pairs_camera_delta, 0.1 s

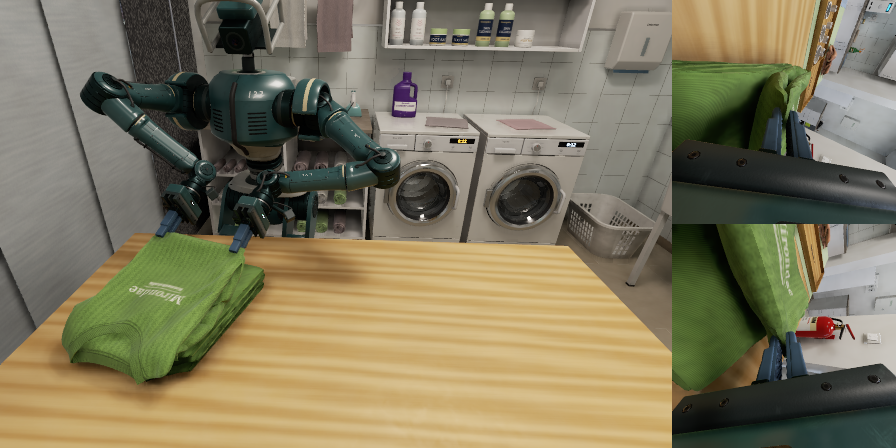R -431 26 964, -28 80 -53, -13 -58 -80, 7. L -235 61 910, -29 80 -53, -13 -58 -80, 8. Base. Camera 621, 2 -89 -46

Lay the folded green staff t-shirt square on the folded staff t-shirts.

R: position x=+4 y=+5 z=+16 rotation rx=-0.3 ry=-0.2 rz=+0.3 grip=-2 | L: position x=+3 y=+5 z=+16 rotation rx=+0.0 ry=-0.1 rz=+0.0 grip=-2 | base forward=+0 left=+0 turn_left=+0.0
